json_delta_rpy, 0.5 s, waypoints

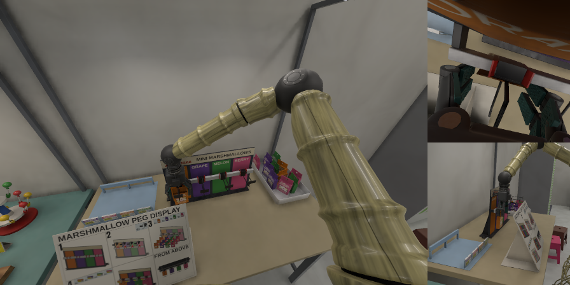R 597 169 167, -1 0 -100, 23 -97 0, 82. Base. Camera 139 -1 761, 84 0 -55, 0 -100 0

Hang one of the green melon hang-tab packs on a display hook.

{"arm": {"position": {"x": -4.1, "y": -2.1, "z": 25.4}}, "base": {"forward": 0.1, "left": 0.0, "turn_left": 0.0}}
